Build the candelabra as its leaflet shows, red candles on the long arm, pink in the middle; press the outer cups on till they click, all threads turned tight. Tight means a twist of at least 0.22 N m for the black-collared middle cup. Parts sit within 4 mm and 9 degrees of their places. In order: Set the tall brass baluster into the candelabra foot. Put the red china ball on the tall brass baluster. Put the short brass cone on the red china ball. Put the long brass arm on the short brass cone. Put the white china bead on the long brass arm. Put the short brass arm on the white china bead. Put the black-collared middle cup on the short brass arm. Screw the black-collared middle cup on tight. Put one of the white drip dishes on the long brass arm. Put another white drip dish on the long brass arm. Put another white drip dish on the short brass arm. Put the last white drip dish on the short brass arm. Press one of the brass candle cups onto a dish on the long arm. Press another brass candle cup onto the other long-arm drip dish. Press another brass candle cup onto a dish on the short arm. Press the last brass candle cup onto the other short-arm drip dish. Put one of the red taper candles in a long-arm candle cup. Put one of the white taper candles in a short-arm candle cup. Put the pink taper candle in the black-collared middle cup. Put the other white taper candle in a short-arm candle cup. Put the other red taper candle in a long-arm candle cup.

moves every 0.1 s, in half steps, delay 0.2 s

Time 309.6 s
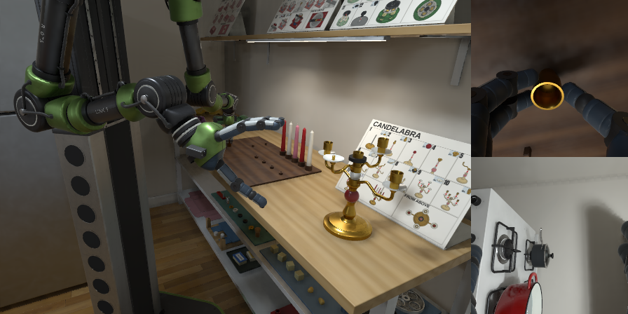C520 R513548368589514457512401494126t500425646i512574647m488574647e388535427 L494622636500600500495500600020t500518645i512482646m488481646e469544539

Li500515494m500517493
Lt500488495i500511496m500513495
Lt500489496i500510497m500512496
hold
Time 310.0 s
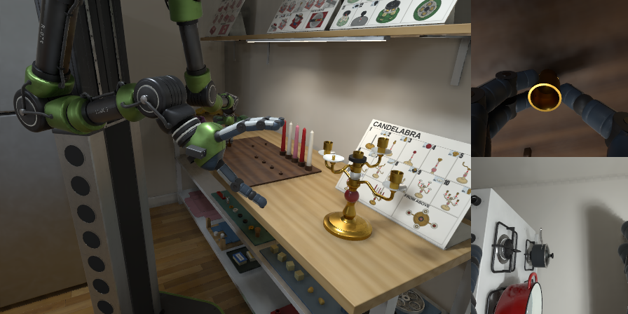C520 R513548368589514457513401494126t500425646i512574647m488574647e388535427 L494622636500600500495500600018t500516643i512482645m488481646e469544539

L498496498
L498488498
L498478498
L500468500
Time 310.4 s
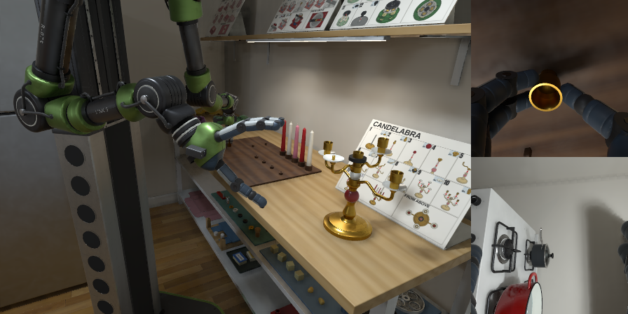C520 R513548368589514457513401494126t500425646i512574647m488574647e388535427 L494621636500600500495500600018t500517644i512482645m488481646e469544539

L500466498
L500476498
L500486498t500487495i500511496m500513495
Lt500485493i500513495m500515494
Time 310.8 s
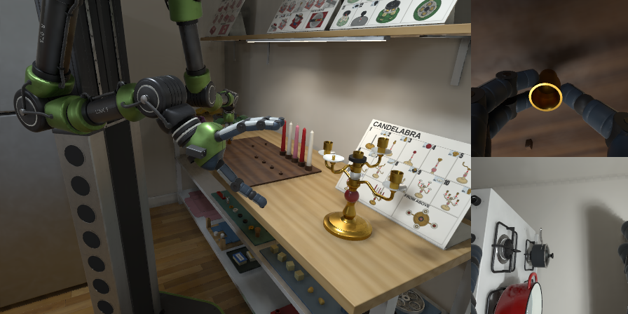C520 R513548368589514457513401494126t500425646i512574647m488574647e388535427 L494617636500600500495500600018t500517644i512482645m488481646e468545538

Lt500482492i500515494m500517493
Lt500481492i500516494
hold
L503494490500502500500t500482492
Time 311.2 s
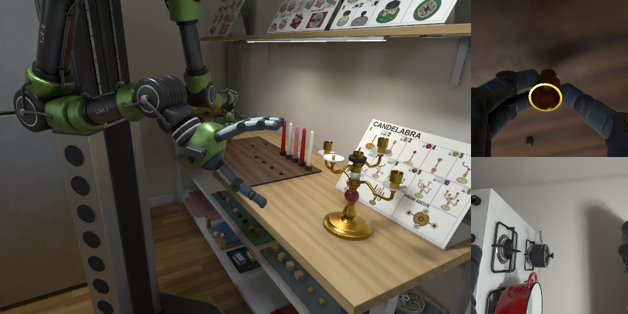C520 R513548368589514457513401494126t500425646i512574647m488574647e388535427 L494616636500600500495500600018t500517643i512482645m488481645e468545538

L515488473500506500500
L533480448500510500500
L550472423500514500500
L563464405498518500500
L570462392498520500500
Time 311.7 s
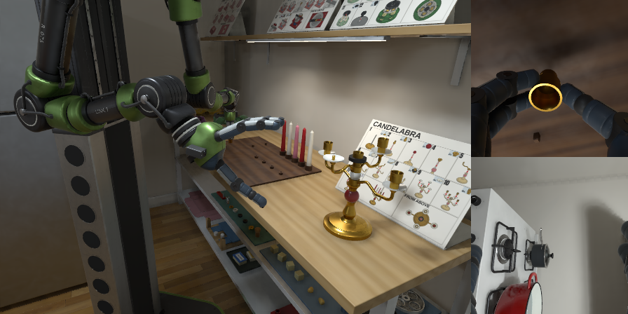C520 R513548368589514457512401494126t500425646i512574647m488574647e388535427 L498614631500600500499500600018t500517643i512482645m488481645e467546532

L574460388498520500500
L576460388498520500500
L576458388498522500500
L576458388498522500500
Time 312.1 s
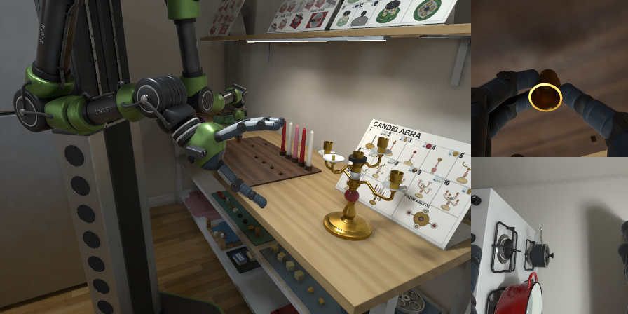C520 R513548368589514457513401494126t500425646i512574647m488574647e388535427 L510608613500600500510500599018t500517643i512482645m488481645e464548520

L574460386498522498500
L574460386498522498500
L574460386498522498500
L572460386496522500500
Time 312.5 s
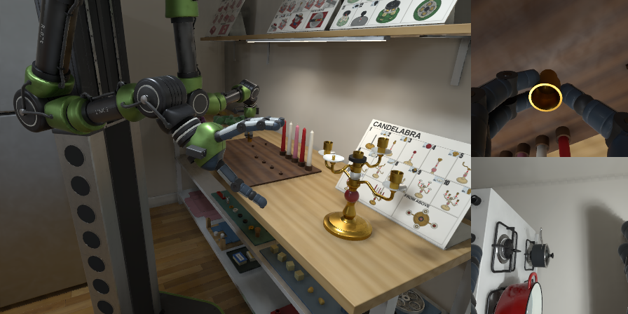C520 R513548368589514457513401494126t500425646i512574647m488574647e388535427 L523601594499600500523500597018t500517643i512483645m488481645e460548513

L570458384496520500500
L566458382498520500500
L564458380498522500500
L560458379498522500500
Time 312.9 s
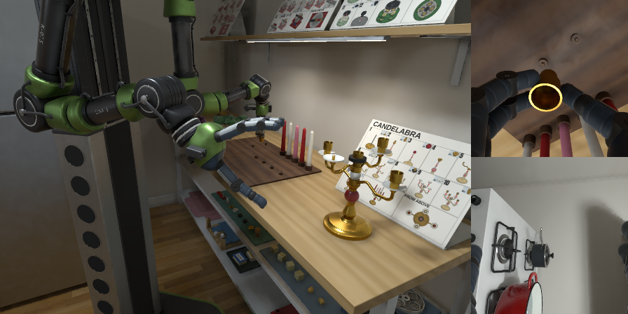C520 R513548368589514457513401494126t500425646i512574647m488574647e388535427 L535594575499600499535501594018t500517643i512483645m488481645e458548512

L558458377496522500500
L554458375496522500500
L552458375496522500500t500483493m500518493
L547458373498522500500
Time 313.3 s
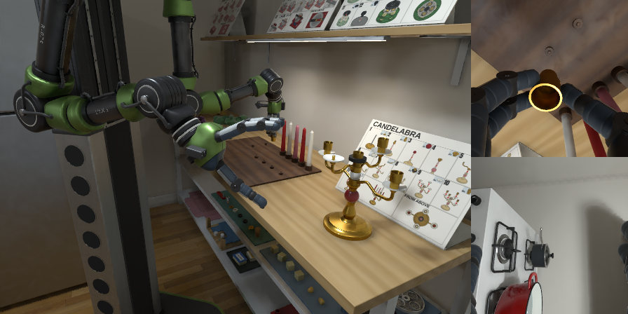C520 R513548368589514457513401494126t500425646i512574647m488574647e388535427 L546587554499600499547501588018t500517643i512483645m488481645e458548513

L543458372498522500500
L539458370498522500500
L535458370496522500500
L533456368496522500500
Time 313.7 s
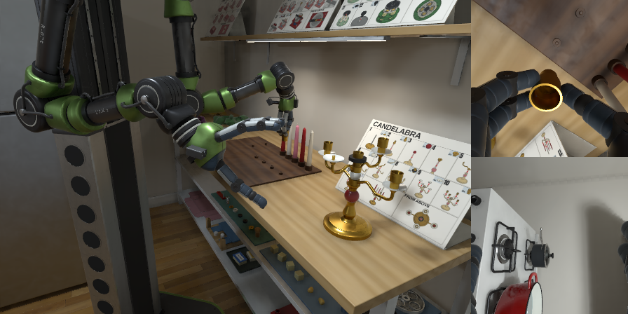C520 R513548368589514457513401494126t500425646i512574647m488574647e388535427 L554581533498600499558502582018t500517643i512483645m488481645e462548514

L529456366498522500500
L527456366498522500500
L523458367498522500500
L519458365498522500500
